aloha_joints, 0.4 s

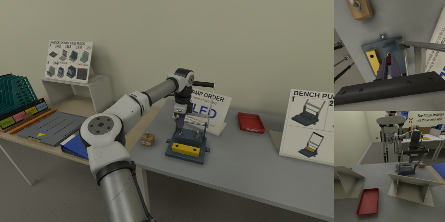R joints -64 107 87 78 74 96 66, 776 234 112, 0 0 -100, 99 15 0, 10. Torso joints 549. Camera 250 41 515, 77 39 -51, 45 -89 0
[-1.118, 1.866, 1.518, 1.356, 1.290, 1.681, 1.153, 0.09, 0.549]

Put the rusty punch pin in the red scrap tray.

[-1.142, 1.944, 1.442, 1.472, 1.253, 1.709, 1.122, 0.00, 0.549]
